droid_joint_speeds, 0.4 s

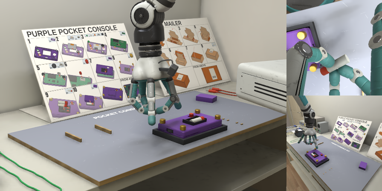R joints -42 28 117 6 42 -2, 369 305 87, -14 -3 -99, 76 64 -13, 12, tips 0 -13 133, 95 -31 143, 8 12 133, -8 12 133, -98 -32 141. Torso joints 709. Base. Camera -617 859 424, 86 -45 -25, -46 -89 2

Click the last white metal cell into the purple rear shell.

[0.53, -0.05, 0.22, -0.03, 0.07, 0.26, 1.00, 0.000, 0.000, 0.000, 0.000, 0.000, 0.000, 0.000, 0.000, 0.000, 0.000, 0.000, 0.000, 0.013, 0.004, 0.007, 0.000, 0.000, 0.000, 0.000]
